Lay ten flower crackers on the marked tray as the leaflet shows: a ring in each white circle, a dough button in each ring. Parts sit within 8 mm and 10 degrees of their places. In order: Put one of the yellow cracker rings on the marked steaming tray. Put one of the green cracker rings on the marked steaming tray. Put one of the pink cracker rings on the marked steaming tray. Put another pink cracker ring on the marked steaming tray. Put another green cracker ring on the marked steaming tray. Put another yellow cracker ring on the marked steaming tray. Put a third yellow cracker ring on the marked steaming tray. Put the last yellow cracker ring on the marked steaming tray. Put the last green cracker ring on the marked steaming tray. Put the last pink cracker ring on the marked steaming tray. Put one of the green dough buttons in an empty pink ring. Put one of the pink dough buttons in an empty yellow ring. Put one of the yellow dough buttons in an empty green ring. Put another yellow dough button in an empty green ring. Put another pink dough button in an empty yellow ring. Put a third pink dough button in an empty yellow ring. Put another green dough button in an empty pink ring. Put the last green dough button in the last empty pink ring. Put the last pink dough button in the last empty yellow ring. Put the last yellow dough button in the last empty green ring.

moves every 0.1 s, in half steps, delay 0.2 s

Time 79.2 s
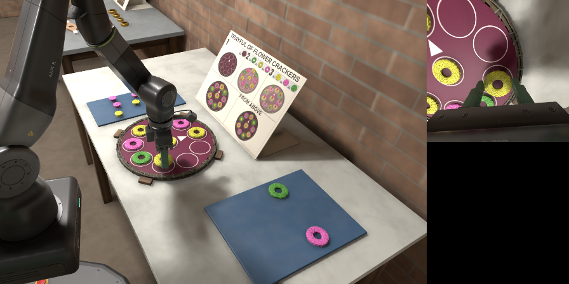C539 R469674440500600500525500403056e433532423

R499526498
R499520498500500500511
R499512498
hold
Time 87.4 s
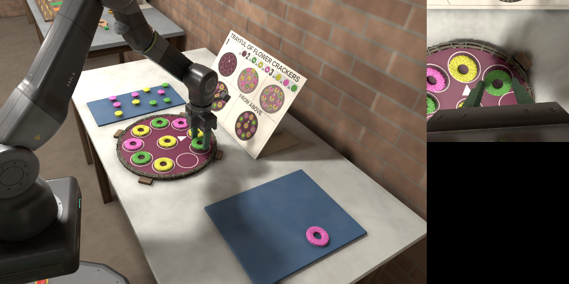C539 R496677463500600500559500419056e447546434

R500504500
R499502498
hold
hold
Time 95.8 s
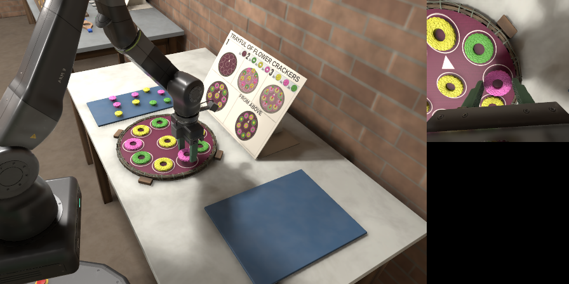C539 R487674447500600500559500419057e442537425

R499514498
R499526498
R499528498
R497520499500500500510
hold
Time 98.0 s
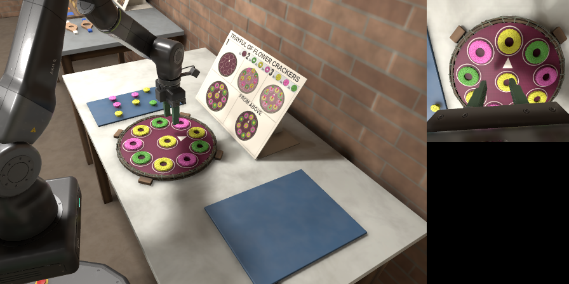C539 R469663483500600499559499419044e426537437

R451506596
R452508598
R452514598
R452518593
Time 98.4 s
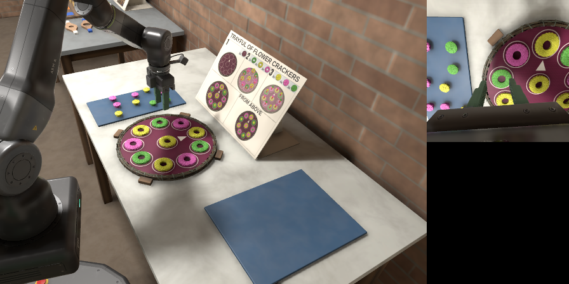C539 R459664504500600499559499419044e420544447

R457526585
R465532571
R475532548
R486524525
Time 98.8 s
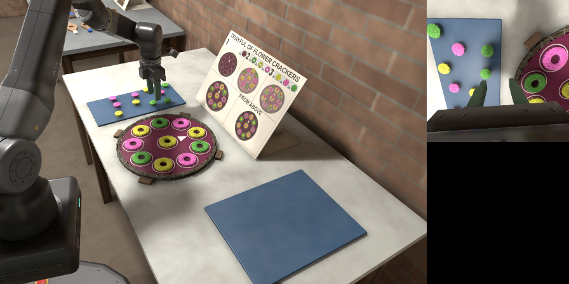C539 R450669522500600499559499419044e416553458

R497514508
hold
hold
R499500498
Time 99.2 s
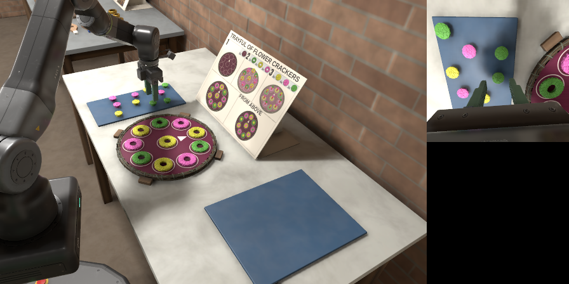C539 R448672526500600499559499419044e415557461

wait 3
R499498496
hold
R501500497
hold
hold
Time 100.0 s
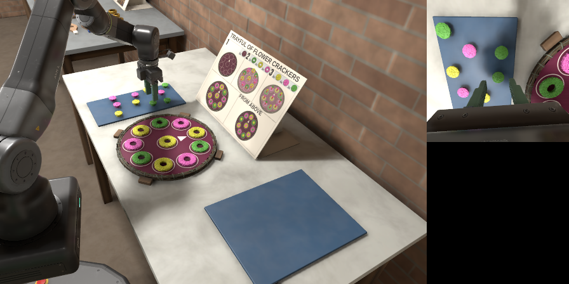C539 R448672526500600500559500419044e415556461

R502518499
R504534499
R504536499
R501524497502500499479
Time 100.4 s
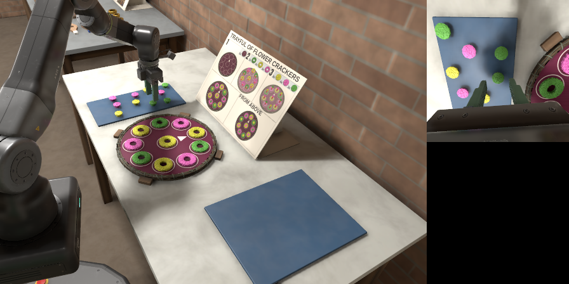C539 R448674526500600499559499419044e415558462

R499512498
R499506498
hold
hold
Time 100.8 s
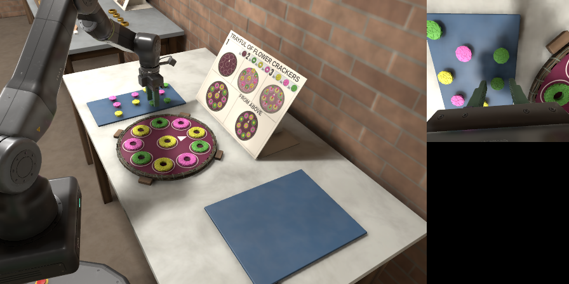C539 R448679526500600500559500419038e416560463

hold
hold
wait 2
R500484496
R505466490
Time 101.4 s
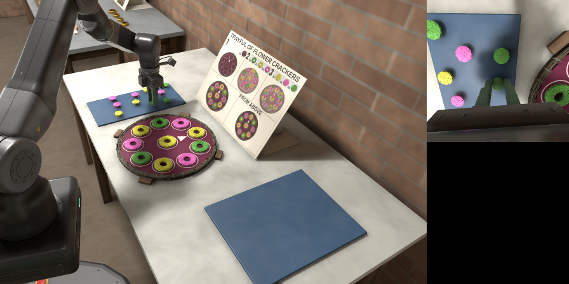C539 R448679526500600500559500419024e416560463

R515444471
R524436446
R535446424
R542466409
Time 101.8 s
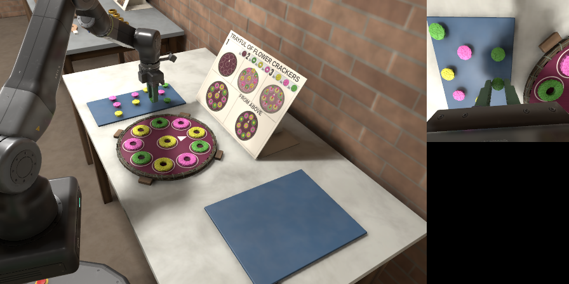C539 R450670522501600500559500419025e416552456

R546484401
R548492401
R548496401
R547498399
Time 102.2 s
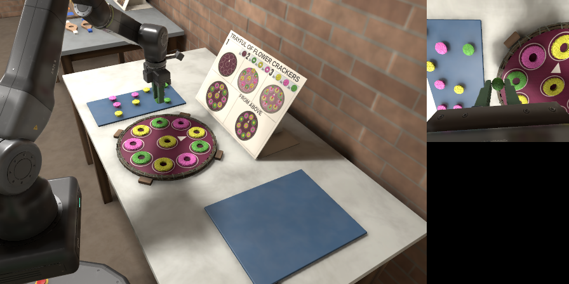C539 R459663503500600500559500419024e421542445

R548500401
R548502401
R546506401
R546508401
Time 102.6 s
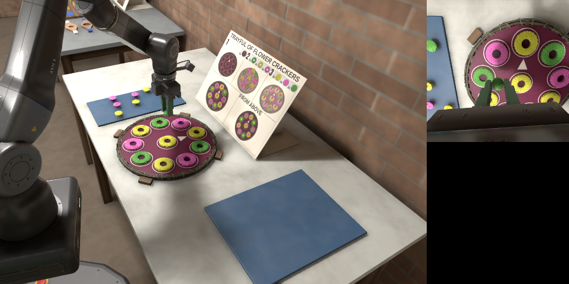C539 R470663482500600501559500419024e427536434

R546512401
R547516403
R541524412
R535530424
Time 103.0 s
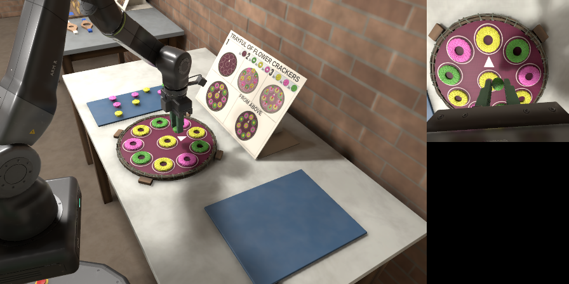C539 R480665461500600501559500419024e434534426

R523530448
R513524472
R504514488
hold
